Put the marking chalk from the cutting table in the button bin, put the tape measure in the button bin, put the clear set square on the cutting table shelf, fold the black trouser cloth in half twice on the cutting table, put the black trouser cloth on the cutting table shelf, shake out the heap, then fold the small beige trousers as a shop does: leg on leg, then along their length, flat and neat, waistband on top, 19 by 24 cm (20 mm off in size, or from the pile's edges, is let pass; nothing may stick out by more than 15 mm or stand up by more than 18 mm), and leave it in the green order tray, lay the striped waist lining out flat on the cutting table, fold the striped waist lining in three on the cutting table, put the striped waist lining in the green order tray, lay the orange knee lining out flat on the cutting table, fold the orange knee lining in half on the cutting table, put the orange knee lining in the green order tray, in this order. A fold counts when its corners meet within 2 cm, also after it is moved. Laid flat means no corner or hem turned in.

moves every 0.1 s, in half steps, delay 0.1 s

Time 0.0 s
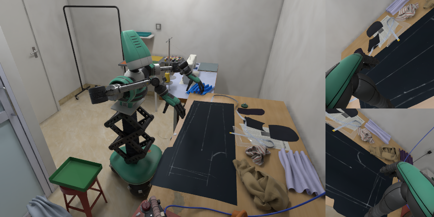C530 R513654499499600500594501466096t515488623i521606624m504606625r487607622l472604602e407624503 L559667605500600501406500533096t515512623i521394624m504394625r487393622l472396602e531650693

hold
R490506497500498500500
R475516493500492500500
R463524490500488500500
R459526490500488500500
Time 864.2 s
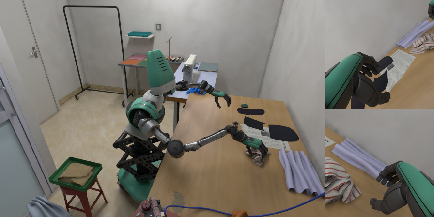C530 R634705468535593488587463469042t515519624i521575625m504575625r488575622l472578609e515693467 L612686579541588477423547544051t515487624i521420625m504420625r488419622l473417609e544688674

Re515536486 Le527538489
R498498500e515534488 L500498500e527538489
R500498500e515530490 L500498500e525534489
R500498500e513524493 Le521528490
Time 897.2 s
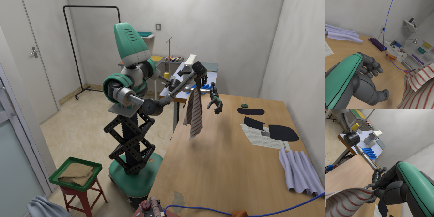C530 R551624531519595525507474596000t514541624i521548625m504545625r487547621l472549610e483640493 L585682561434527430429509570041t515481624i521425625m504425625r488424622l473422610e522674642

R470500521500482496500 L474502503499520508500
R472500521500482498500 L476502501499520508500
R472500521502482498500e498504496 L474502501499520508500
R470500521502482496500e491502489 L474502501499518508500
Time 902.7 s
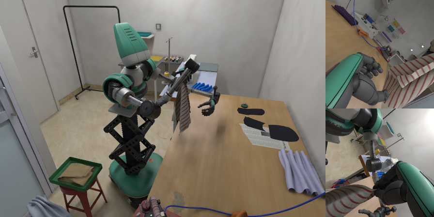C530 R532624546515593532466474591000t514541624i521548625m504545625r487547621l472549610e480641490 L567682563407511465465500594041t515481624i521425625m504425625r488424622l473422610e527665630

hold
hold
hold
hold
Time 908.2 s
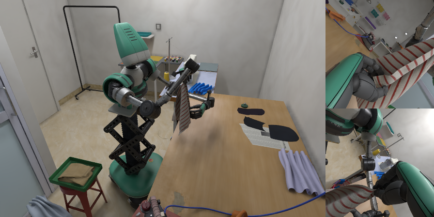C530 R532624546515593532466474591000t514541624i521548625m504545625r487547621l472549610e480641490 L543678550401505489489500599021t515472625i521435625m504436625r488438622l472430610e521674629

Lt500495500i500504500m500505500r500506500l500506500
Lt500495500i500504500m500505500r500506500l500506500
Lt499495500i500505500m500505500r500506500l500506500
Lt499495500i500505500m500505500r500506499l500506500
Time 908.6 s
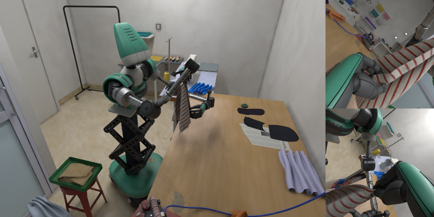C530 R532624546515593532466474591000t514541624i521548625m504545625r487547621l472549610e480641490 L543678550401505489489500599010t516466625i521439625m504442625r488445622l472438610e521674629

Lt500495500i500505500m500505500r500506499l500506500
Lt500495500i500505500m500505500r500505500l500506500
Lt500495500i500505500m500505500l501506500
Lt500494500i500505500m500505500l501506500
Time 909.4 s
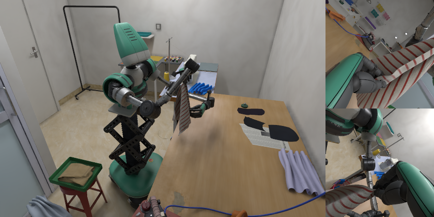C530 R532624546515593532466474591000t514541624i521548625m504545625r487547621l472549610e480641490 L543678550401505489489500599000t515460626i522447626m504450627r487453622l473451609e521674629

Lt503466485i498519492m501511494
L498500500t504463483i497520491m501512494
hold
L498498500
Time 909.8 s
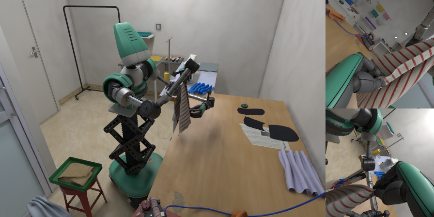C530 R532624546515593532466474591000t514541624i521548625m504545625r487547621l472549610e480641490 L543678550401505489489500599000t514458625i521447626m503451626r487453622l473451609e521674629

hold
Lt503465483i497521491
hold
hold
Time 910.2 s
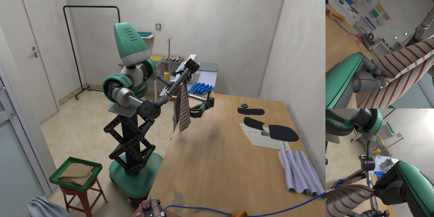C530 R532624546515593532466474591000t514541624i521548625m504545625r487547621l472549610e480641490 L543678550401505489489500599000t515457625i522447626m503453626r487453622l473451609e521674629

Li498522490
hold
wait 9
R500500498500502500500 L502498504502498496500
R502502496500504500500 L505498510503494492500
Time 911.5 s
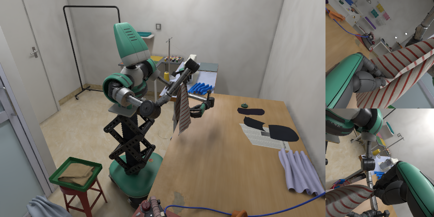C530 R532624546515593532467474591000t514541624i521548625m504545625r487547621l472549610e480641490 L543678550401505489489500599000t515457625i521447626m503453626r487453622l473451609e521674629

R503504494500506500500 L510496515505492487500
R505506491498508500500 L512494519506490485500
R505508489498510500500 L514494519506488483500
R505508489498510500500 L514494521506486481500
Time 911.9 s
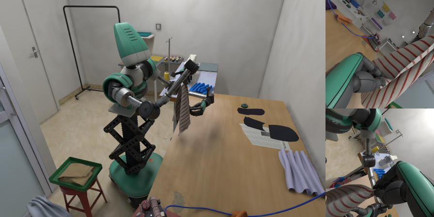C530 R533625544517594531471475592000t514541624i521548625m504545625r487547621l472549610e479642489 L545678553403516483482498598000t515457625i521447627m503453626r487453622l473451609e521675634

R505506489498510498500 L514494521506486481500
R505506489498510498500 L512494521508488483500
R505506489500510500500 L512494521508488483500
R505506491500510500500 L512492519506488483500
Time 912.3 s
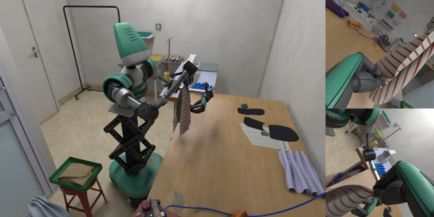C530 R535627541520594528478476595000t514541624i521548625m504545625r487547621l472549610e477643487 L548677557408529475473496596000t515457625i521447627m503453626r487453622l473451609e521675643

R505506491498510500500 L512490517506488483500
R503508490498510500500 L512488517506488481500
R503508490498510500500 L510488517506488481500
R505506489498512500500 L510486515506488483500
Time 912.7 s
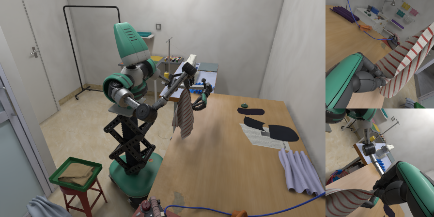C530 R536629539521594526486477596000t514541624i521549625m504545625r487547621l472549610e475644485 L551676560415543468463496593000t515456625i521446627m503453626r487453622l473451609e521675650

R505506489498512500500 L510486515506488483500
R505506489498510500500 L510486517508488481500
R505506491500510500500 L510488517508488481500
R505508491500510500500 L510486515506488483500
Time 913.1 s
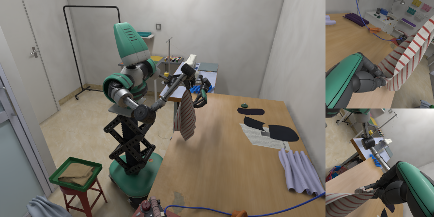C530 R537630537523594523493478597000t515542624i521549625m505545624r487547621l472549610e473644483 L553673564425555464455496589000t515456625i521446627m503453626r487453622l473451609e521673657

R505508489498510500500 L509486513506488483500
R505506489498510500500 L507486513506488483500
R505506491498510500500 L507484513506488483500
R505506491498510500500 L507482511506488481500
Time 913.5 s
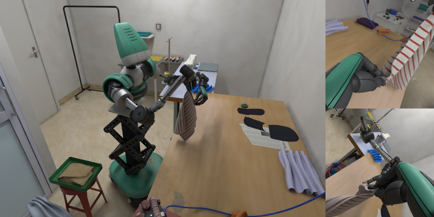C530 R538632535525595521501479598000t515542624i521549625m505545624r487547621l472549610e471645482 L556671566436566460446499584000t515456625i521446627m503453626r487453622l473451609e520671663

R505506489498510500500 L507482509508486481500
R505508489500510500500 L505482510508486483500e501480526
R505508489500510500500 L505482510506488483500
R505506489498510500500 L507480509506488481500
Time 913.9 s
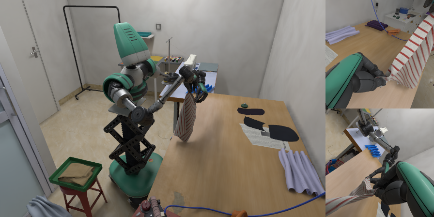C530 R540634532526595518508479598000t515542624i521549625m505545624r487547621l472549610e469646481 L558668568449576459438502579000t516456625i521446627m503453626r487453622l473451609e520668668

R505506489498510500500 L507482509506488481500
R505506491498510500500 L507482509506488483500
R505506491498512500500 L505482510506488483500
R505506491498512500500 L505480506508488483500
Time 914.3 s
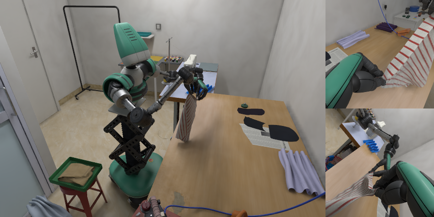C530 R541635530527595514515481597000t515542624i521549625m505545624r487547621l472549610e467647479 L560664570464583458432507573000t516456625i521446627m503453625r487453622l473451609e520665672

R505508489498510498500 L502478504508488481500
R505508489500510498500 L502478504506488481500
R505506489500510500500 L502478504506488483500
R505506489498510500500e489496491 L504478502506488483500
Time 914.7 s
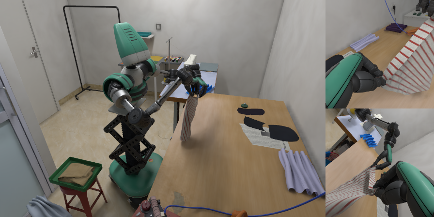C530 R542637528528595512523482596000t515542624i522550625m505544624r487547621l472549610e465647478 L561660571479589460427513567000t516456625i521446627m503453625r487453622l473451609e520662674

R505506489498510500500 L504478502508488481500
R505506489498510500500 L502480504508488481500
R505508491498510500500 L502478504506488483500
R505508491498510500500 L502478502506488483500
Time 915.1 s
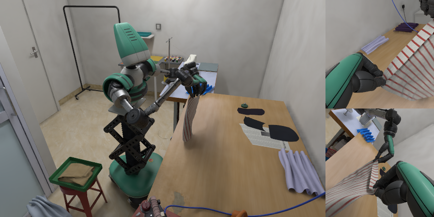C530 R543638525529595508530483594000t515542623i522550626m505544624r487547621l472549610e463647477 L563656572495593463423520561000t516456625i521446627m503454625r487453622l473451609e522659675

R505506489500510500500 L502476498506488481500
R505506489500510500500 L500478496508488481500
R505506489498512500500 L499478494508488483500
R507506491498512500500 L499476494506488483500
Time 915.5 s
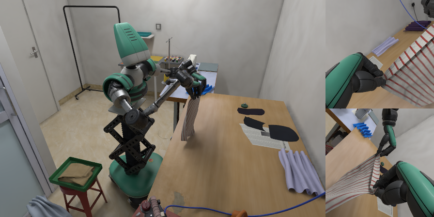C530 R544640523529596505537484591000t515542623i522550626m505544624r487547621l472549610e462647476 L564651572510594468421527555000t516455625i521446627m503454625r487453622l473451609e523657673

R507506491498510500500 L500476496506488481500
R505508489498510500500 L500476496506488481500
R505508489498510500500 L501476494508486483500
R505506489500510500500 L501478494508488483500
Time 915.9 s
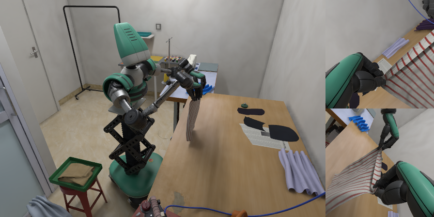C530 R546642521529596501544485589000t515542623i522550626m505544624r487547621l472549610e461648475 L565646571525593474420535549000t516455625i521446627m503454625r487453622l473451609e526655670

R503504492500508500500 L500482496506490485500
R504504496498506498500 L500488498503492490500
R502502498 L500494500
R500500500500502500500
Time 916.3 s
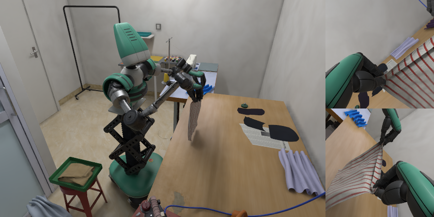C530 R547643519530596499548486586000t516542623i522550626m505544624r487547621l472549610e460648475 L565643570535592480421540545000t516455625i521445627m503455625r487453622l473451609e528653665

hold
hold
hold
hold
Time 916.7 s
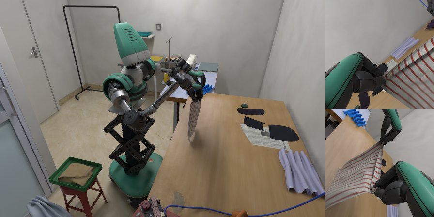C530 R547643519529596499549486586000t516542623i522550626m505544624r487547621l472549610e459648475 L565643570535591480421541545000t516455625i521445627m503455625r487453622l473451609e528652665

hold
hold
hold
hold
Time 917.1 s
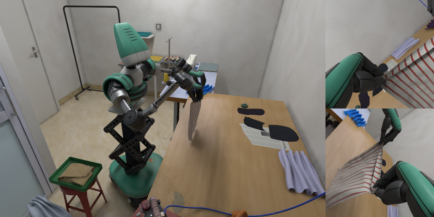C530 R547643519529596499549486586000t516542623i522550626m505544624r487547621l472549610e459648475 L565643570535591480421541545000t516455625i521445627m503455625r487453622l473451609e528652665

hold
hold
hold
hold
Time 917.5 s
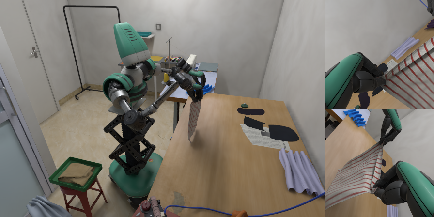C530 R547643519529596499549486586000t516542623i522550626m505544624r487547621l472549610e460648474 L565643570535591480421541545000t516455625i521445627m503455625r487453622l473451609e528652665

hold
hold
hold
hold
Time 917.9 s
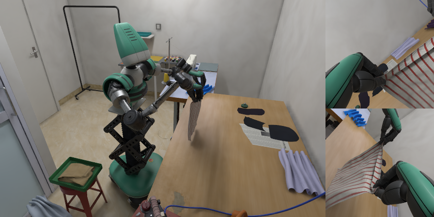C530 R547643519529596499549486586000t516542623i522550626m505544624r487547621l472549610e460648474 L565643570535591480421541545000t516455625i521445627m503455625r487453622l473451609e528652665

hold
hold
hold
hold
hold
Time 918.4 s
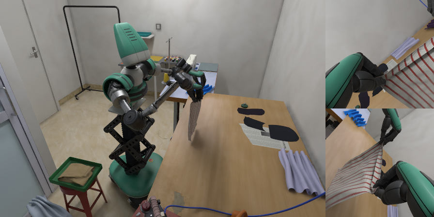C530 R547643519529596499549486586000t516542623i522550626m505544624r487547621l472549610e460648474 L565643570535591480421541545000t516455625i521445627m503455625r487453622l473451609e528652665

hold
R498500500 L498498500
R494500501 L494500503502500502500
R488500503 L490500505504502504500
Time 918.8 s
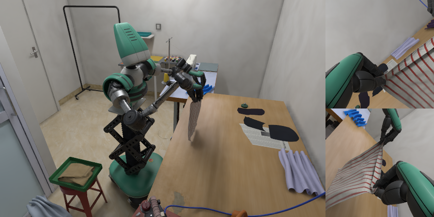C530 R546643520529596499549486586000t516542623i522550626m505544624r487547621l472549610e459648474 L565643570535591480420540545000t516455625i521445627m503455625r487453622l473451609e528652665

R482502504 L485502508505502506500
R477504506 L481502508505504508500
R475504507 L477504508505504510500
R475504507 L477504510507504509500
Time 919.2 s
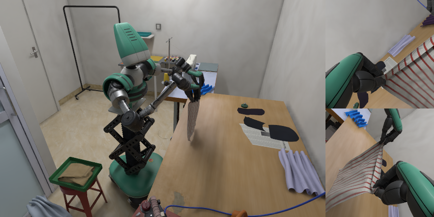C530 R543644521530596499549486586000t516542623i522550626m505544624r487547621l472549610e457649473 L561644572530594482420535548000t516455625i521445627m504455624r487453622l473451609e528652666

R477504506 L479504510507504509500
R477504506 L479502510505504510500
R475504507 L479502510505502510500e500490504
R475504507 L479504510507502509500
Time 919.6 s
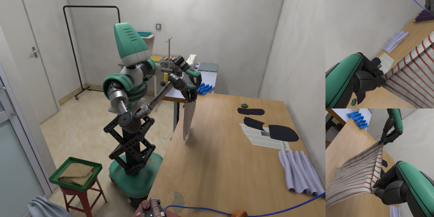C530 R538645522530595499549486586000t516542623i522551626m505545624r487547621l472549610e453650472 L556645574523596485419527552000t516454625i521445627m504456624r487453622l473451609e528651666

R475504507 L477504508507504509500
R477506506 L477504508505502510500
R477508506 L479506508505500510500
R477510506 L479508508505500510500
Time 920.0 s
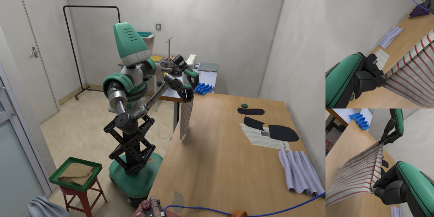C530 R533646524530595499549485586000t516542623i522551626m505545624r487547621l472549610e449650470 L551646576516598489418520554000t516454625i521445627m504456624r487453622l473451609e528650666

R477508506 L479508508507500509500
R476508505 L481508508507500507500
R480508504 L483508506505500506500
R486506503 L488506505503500506500
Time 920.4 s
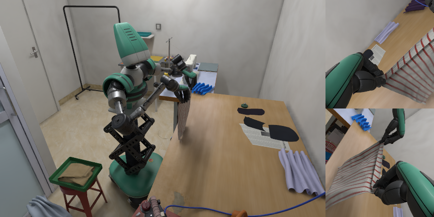C530 R528648526530595499549485586000t516542623i522551626m505545624r487547621l472549610e445651469 L547648578511599493418513555000t517454625i522445627m504456624r487453622l473451609e529650666

L494502503
hold
hold
hold
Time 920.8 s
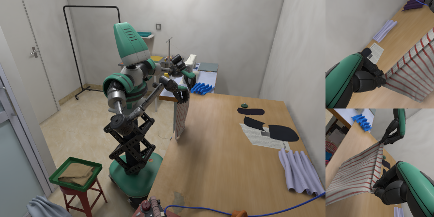C530 R527649526530596499549485586000t516542623i522551626m505545624r487547621l472549610e443651469 L546648578509599494417510555000t517454625i522445627m504456624r487453622l473451609e529650666

hold
hold
hold
hold
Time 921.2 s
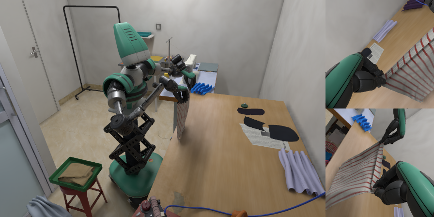C530 R526649526530596499549485586000t516542623i522551626m505545624r487547621l472549610e443651469 L545648578509599494417510555000t517454625i522445627m504456624r487453622l473451609e529650665

hold
hold
hold
hold
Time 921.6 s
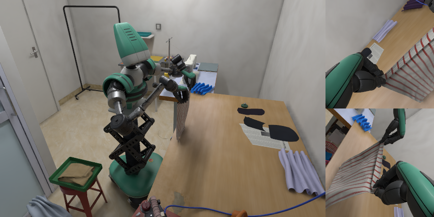C530 R526649526530596499549485586000t516542623i522551626m505545624r487547621l472549610e443651469 L546648578509599494417510555000t517454625i522445627m504456624r487453622l473451609e529650665

hold
hold
hold
hold
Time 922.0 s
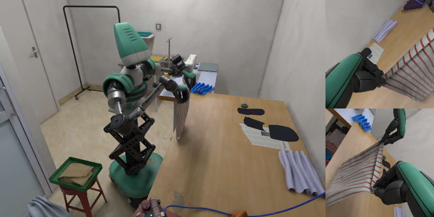C530 R526649526530596499549485586000t516542623i522551626m505545624r487547621l472549610e443651469 L546648578509599494417510555000t517454625i522445627m504456624r487453622l473451609e529650665

hold
hold
hold
hold
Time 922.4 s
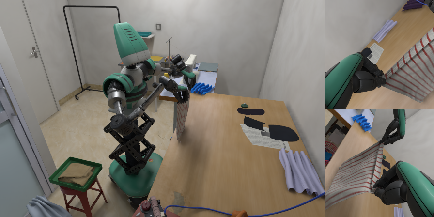C530 R526649526530596499549485586000t516542623i522551626m505545624r487547621l472549610e443651469 L545648578509599494417510555000t517454625i522445627m504456624r487453622l473451609e529650665

hold
hold
hold
hold
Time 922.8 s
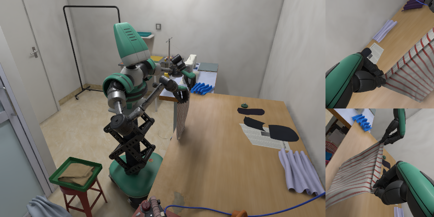C530 R526649526530596499549485586000t516542623i522551626m505545624r487547621l472549610e443651469 L545648578509599494417510555000t517454625i522445627m504456624r487453622l473451609e529650665

hold
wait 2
R506504495 L506506499
R513512493 L514514495500498500500
R523522492 L523524492500496500500
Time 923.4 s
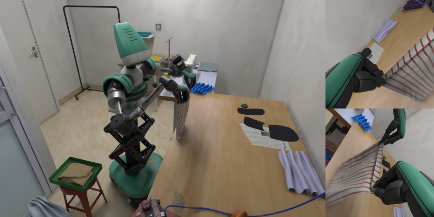C530 R527649526530596499549485586000t516542623i522551626m505545624r487547621l472549610e443651469 L546649578509599494417510555000t517454625i522445627m504456624r487453622l473451609e529650666

R531528489 L529528489500494500500
R533530488 L533530488500494500500
R533530488498502498500 L533532488500496498500
R533530488498502496500 L533532488500496498500
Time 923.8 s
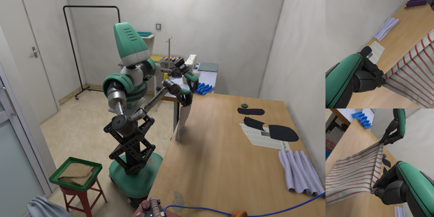C530 R532654524529596499549486586000t516542623i522551626m505545624r487547621l472549610e445654470 L551654576508600495416510553000t517454625i522445627m504456624r487453622l473451609e528652665

R531532487498504496500 L531530489
R533530488498504496500 L531532489500498500500
R533530488498504496500e506506503 L533532488500498500500
R533532488498504496500 L533532488500496498500
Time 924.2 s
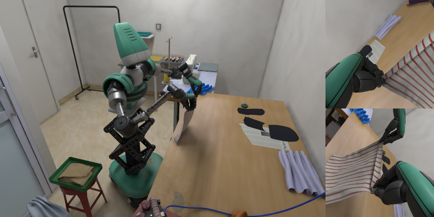C530 R539661522531595497550486585000t516542623i522551626m505545624r487547621l472549610e447656471 L558661573509599495415510551000t517454625i522445627m504456624r487453622l473451609e528655664

R533532486498504496500 L533532488
R531532489498504496500 L533530488
R529532489498504496500 L531532491500498500500
R531532489497504494500 L531534491
